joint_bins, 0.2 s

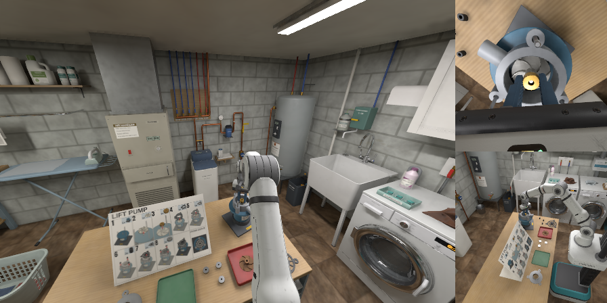R joints 17 42 80 0 58 -162, 664 -186 166, 1 0 -100, 59 81 1, 24. Torso joints 592. Base. Camera 11 121 780, 87 -29 -39, -32 -95 0

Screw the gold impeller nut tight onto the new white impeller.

128 129 126 127 130 213 0 128 128 128 128
